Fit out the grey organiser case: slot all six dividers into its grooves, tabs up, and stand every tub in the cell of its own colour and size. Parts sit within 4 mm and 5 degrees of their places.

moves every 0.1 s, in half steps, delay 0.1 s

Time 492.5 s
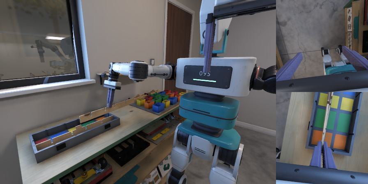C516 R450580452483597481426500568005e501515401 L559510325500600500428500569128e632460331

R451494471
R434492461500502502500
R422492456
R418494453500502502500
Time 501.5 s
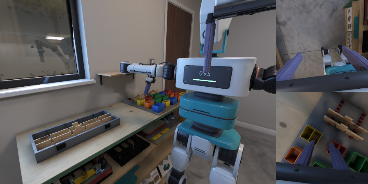C516 R521585547470595513540500591046e482518492 L559510325500600500428500569128e632460331

R555502592502518500500
R553502592502518500500
R550502594502518500500
R550502594502516500500
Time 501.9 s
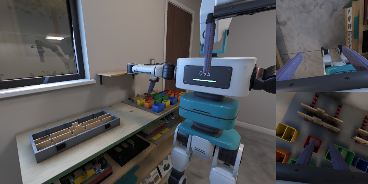C516 R534586570472595517554501584046e493522510 L559510325500600500428500569128e632460331

R548502596502516500500
R546500597502516500500
R544500599504516500500
R542502599504516500500
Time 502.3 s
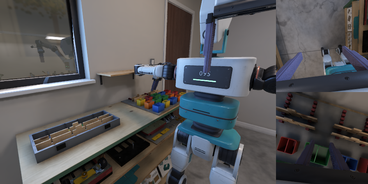C516 R545586592474595520563501578046e508525523 L559510325500600500428500569128e632460331

R538504598504514500500
R534504594504514502500
R526508579504512502500
R514514556
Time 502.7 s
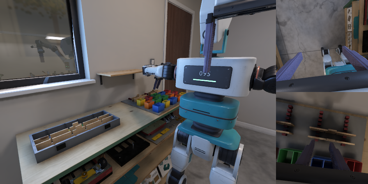C516 R552588610475594523570501572046e525527532 L559510325500600500428500569128e632460331

R503514532502504500500
hold
hold
hold
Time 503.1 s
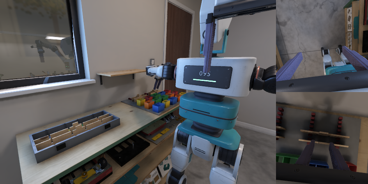C516 R552589613476594524571500571046e529528533 L559511325500600500428500569128e632460331

R495514508
R490526515
R490532515
R493530509
